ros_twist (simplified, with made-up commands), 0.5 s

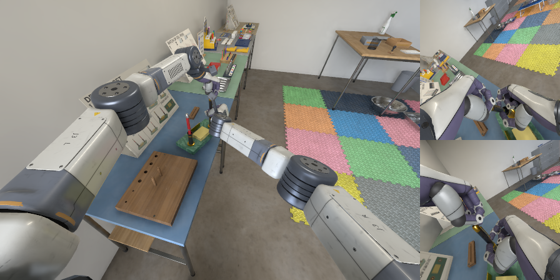R 797 156 897, 56 70 -43, 78 -62 0, 1, tips 16 35 107, 19 57 109, 6 45 63, -10 44 56, -22 42 51. L 799 146 952, -3 -4 -100, -86 51 1, 0, tips 27 -60 94, 20 -45 106, 7 -45 63, -10 -43 56, -22 -42 51. Head 12 44. Camera 130 17 1350, 71 15 -69, 20 -98 0

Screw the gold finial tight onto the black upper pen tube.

right_twist: {linear: {x: 0.000, y: 0.001, z: 0.000}, angular: {x: 0.00, y: 0.00, z: 0.00}}
right_gripper: {position: 0.000}
right_thumb: {thumb_x: 0.000, thumb_y: 0.000, thumb_z: 0.000}
right_index: {index_x: 0.000, index_y: 0.000, index_z: 0.000}
right_middle: {middle_x: 0.000, middle_y: 0.000, middle_z: 0.000}
right_ring: {ring_x: 0.000, ring_y: 0.000, ring_z: 0.000}
right_little: {little_x: 0.000, little_y: 0.000, little_z: 0.000}
left_twist: {linear: {x: -0.002, y: 0.012, z: -0.001}, angular: {x: 0.01, y: 0.00, z: 0.04}}
left_gripper: {position: 0.013}
left_thumb: {thumb_x: -0.007, thumb_y: 0.074, thumb_z: 0.032}
left_index: {index_x: -0.019, index_y: -0.086, index_z: 0.048}
left_middle: {middle_x: 0.000, middle_y: 0.003, middle_z: 0.017}
left_ring: {ring_x: 0.000, ring_y: 0.005, ring_z: 0.013}
left_little: {little_x: -0.001, little_y: 0.002, little_z: 0.010}
head: {pan: 0.00, tilt: 0.00}
